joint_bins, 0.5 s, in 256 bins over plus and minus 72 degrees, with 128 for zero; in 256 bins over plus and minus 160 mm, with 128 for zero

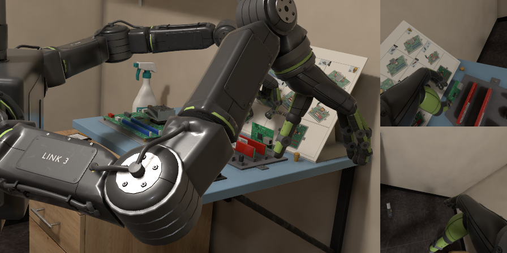R joints 91 43 -51 94 -115 103 -141, 539 -241 993, 0 0 -100, 100 0 0, 96, tips 15 -12 123, 21 106 124, 4 106 125, -13 107 122, -28 104 102. L joints 104 54 -94 72 85 -65 17, 620 380 884, -1 -1 -100, -100 3 1, 32, tips 15 -23 124, 24 -71 125, 7 -71 125, -10 -40 66, -21 -39 59. Torso joints 228. Base. Camera 232 -997 1253, 14 95 -28, 99 -13 7

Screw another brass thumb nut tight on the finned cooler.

128 128 128 128 128 128 128 255 128 128 128 128 128 128 128 128 128 128 128 128 128 128 128 116 94 133 82 142 136 94 86 128 128 128 128 128 128 128 128 128 128 128 128 128 128 128 128 128 128 128
